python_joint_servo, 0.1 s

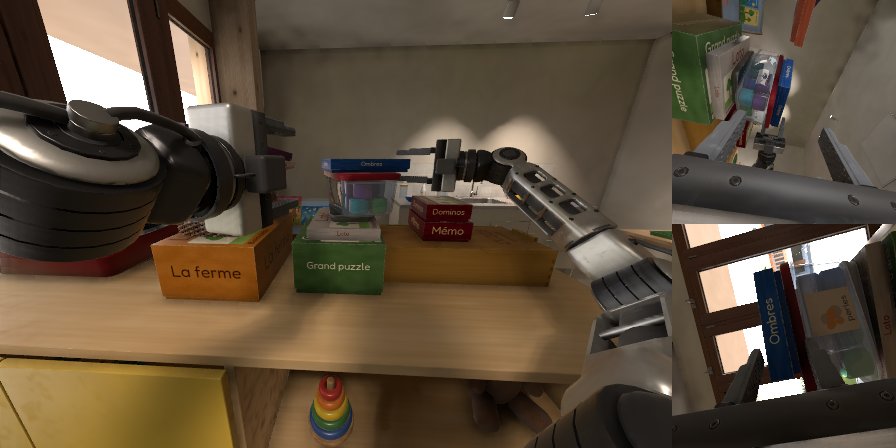R joints 106 98 -70 76 144 -59 40, 424 -552 281, 90 44 0, 0 0 -100, 48. L joints 143 6 -108 106 13 -29 -138, 388 -220 282, 51 -86 0, 0 0 100, 84. Torso joints 472. Camera 110 -62 293, 72 -64 -27, -66 -75 0
right.servo_j([1.846, 1.705, -1.225, 1.322, 2.520, -1.037, 0.696])
right.gripper.move(0.048)
left.servo_j([2.501, 0.099, -1.886, 1.850, 0.225, -0.511, -2.410])
left.gripper.move(0.084)
torso.move(0.472)

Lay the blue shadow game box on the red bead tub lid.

right.servo_j([1.848, 1.720, -1.219, 1.318, 2.524, -1.056, 0.693])
left.servo_j([2.501, 0.098, -1.885, 1.850, 0.226, -0.511, -2.410])
